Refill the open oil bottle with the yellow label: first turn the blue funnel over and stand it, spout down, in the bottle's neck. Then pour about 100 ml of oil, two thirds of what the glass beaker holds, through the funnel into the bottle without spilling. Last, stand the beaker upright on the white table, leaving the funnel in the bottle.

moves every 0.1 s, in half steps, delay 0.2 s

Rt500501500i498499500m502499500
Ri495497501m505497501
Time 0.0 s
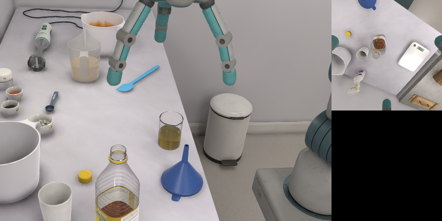C533 R506579409500600500514500401185t500394679i591553679m409553679e600550439

Rt500527508i481489506m519489506
Rt500527508i481489506m519489506
Rt500527506i481489504m519489504
Rt500532502i481489503m519489503
Rt500535498i481489502m519489502
Rt500535495i481489500m519489500
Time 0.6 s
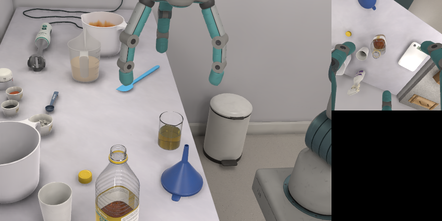C533 R506579409500600500514500401136t500425687i569540685m431540685e600550439

Rt500534491i481489499m519489499
Rt500532487i481489498m519489498
Rt500531484i482489496m518489496
Rt500528481i486492496m514492496
Rt500524481i490494496m510494496
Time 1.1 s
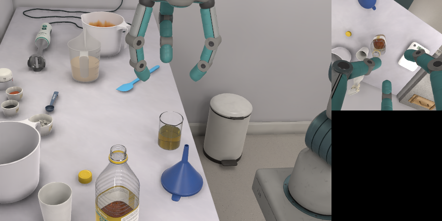C533 R506579409500600500514500401053t500483676i539523685m461523685e600550439

Rt500520483i493496496m507496496
R500504500503502500500t500517484
R502508501509504501500t500516480
R502520504518504503500t500516481
R502532504528504502500t500512484
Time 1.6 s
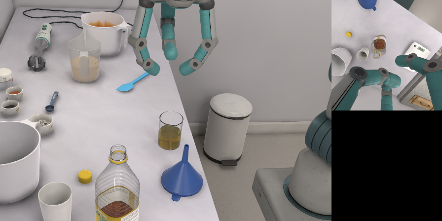C533 R506579409500600502513502401032t500519647i525514679m475514679e600550439

R502538504533504501500t500506489
R504538505537502504500
R505544506537500504500t500501495
R507548507537500504500t500500495
R507554510537502504500t500500495
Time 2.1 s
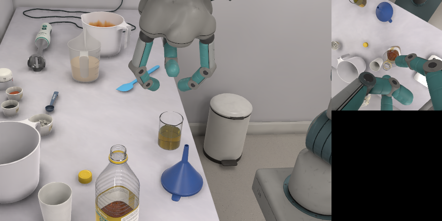C533 R506589411497595530510530405041t500533626i525514679m475514679e600550438

R508558513537502504500
R511566515537500504500
R515572518537498504500
R515576520537498504500t500501501
R518580523537500504500t500501502
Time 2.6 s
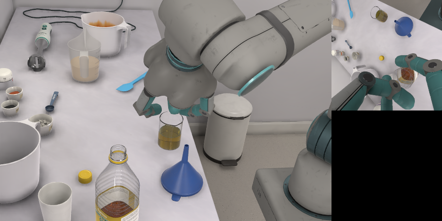C533 R509605416494579561507562422041t500533621i525514679m475514679e600551436

R520586527538500502500t500501502
R524590529538498502500
R527594531535496503500t500500501
R529598532534496504500
R531600536534496504500
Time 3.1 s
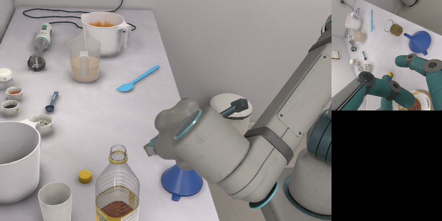C533 R514628424491552585506586449042t500535623i525514679m475514679e598554431

R532600537535494503500
R533598540534494504500
R533596540534494504500
R532588537533492506500
R531580536530492506500
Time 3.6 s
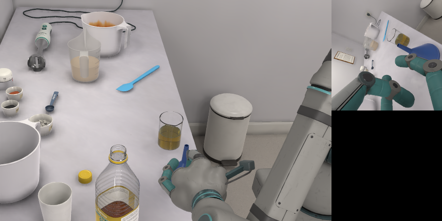C533 R523654435485520597503598481042t500534623i525514679m475514679e590561419

R524560529519492504500
R513538519509494501500
R505518511500496500500
R504506505
R502500501
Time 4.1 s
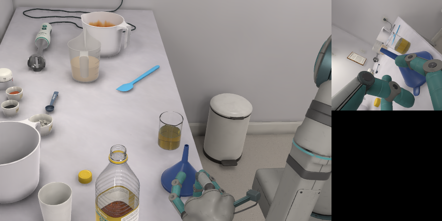C533 R529670443478499598500600501042t500534623i525514679m475514679e581574405

hold
hold
R498502506
R496508517
R493510534
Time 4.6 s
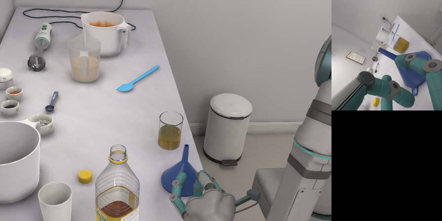C533 R529671443478500597500600500042t500534623i525514679m475514679e581573405

R490510549t500500501
R487508552t500499500
R488506548t500500499
R492504539t500500499
R494500530
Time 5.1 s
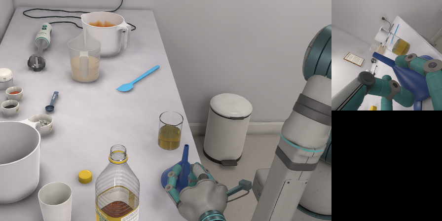C533 R526673454478500598500600500042t500534624i525514679m475514679e577574409

R497500518
R500500507
Rt500500501
hold
Ri498499500m502499500
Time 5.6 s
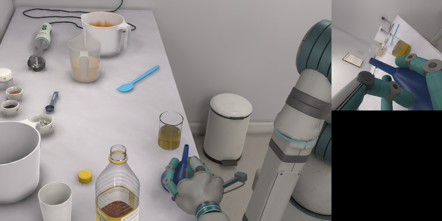C533 R525674460478500598500600500042t500534623i525514679m475514679e576573412

Ri497498500m503498500
Ri497498500m503498500
Ri497498500m503498500
Ri497498500m503498500
Ri497498500m503498500
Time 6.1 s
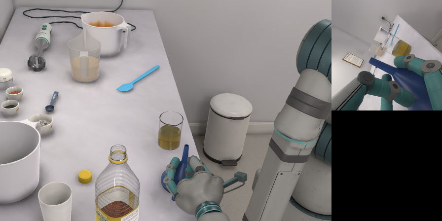C533 R525674460478500597500600500038t500534624i522513679m478513679e576573412

Ri497498500m503498500
Rt500500499i497498500m503498500
Ri497498500m503498500
Rt500500498i497498500m503498500
Rt500499500i496499500m504499500
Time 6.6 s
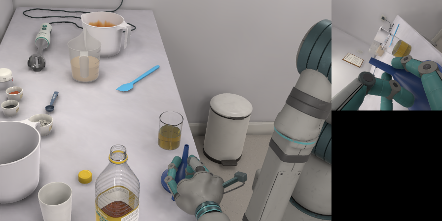C533 R525674460478500597500600500031t500534623i518510679m482510679e576573412

hold
Rt500499500i495500500m505500500
Rt500500499i495501500m505501500
Rt500500498
Rt500500498i494500499m506499499
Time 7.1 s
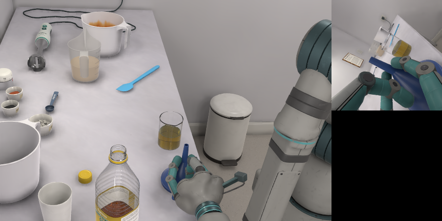C533 R525674460478500597500600500029t500533623i517510681m483510681e576573412

R500494500
R500488500
R500476500
R500464500
R500464500
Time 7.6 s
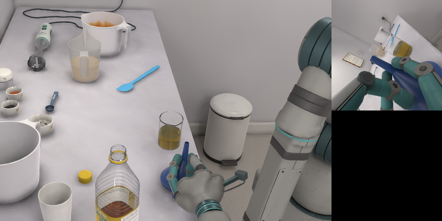C533 R525672460478500597501600500029t500533620i517511682m483510682e576572413

R500474500
R500486500
R500494500
hold
hold
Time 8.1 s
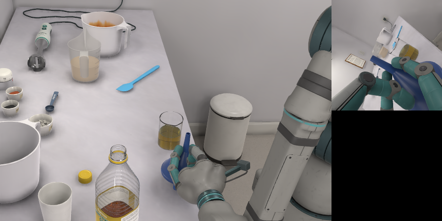C533 R525665460478500597500600500030t500533620i517511682m483510682e581567417

R500498500500500503500
R500492500499500504500
R500482500499500509500
R498474499496500519500
R497470498494500530500
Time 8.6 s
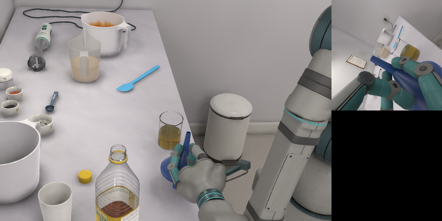C533 R525664460478500597498600499029t500533620i517511682m483510682e581567418

R495470497492500536500
R495472497492498536500
R496474495492498536500
R495472494492498536500
R495472494492496536500
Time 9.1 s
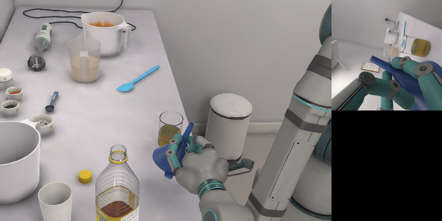C533 R524656459477500597468595492030t500533620i517511682m483510682e586563422

R496472492493494534500
R494470491491492533500
R493470490490492535500
R491470489490492535500
R492470487490492535500
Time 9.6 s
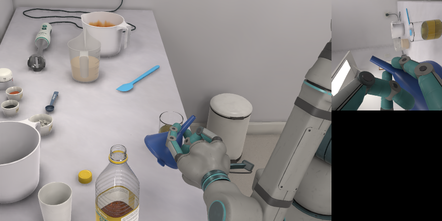C533 R522648457472500596440578482029t500533620i517511682m483510682e592560427

R490470486489490534500
R489470485489490534500
R489468485489492534500
R488468482487492532500
R487470481487490532500
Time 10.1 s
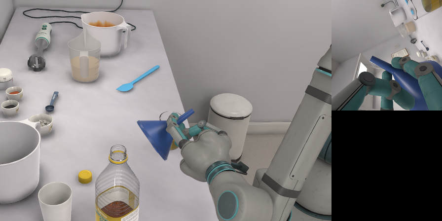C533 R519640453464500593420551469030t500533620i517511682m483510682e599558433

R487470481487490532500
R487470481484490533500
R483470478484490533500
R485470477485492531500
R484470474484490530500
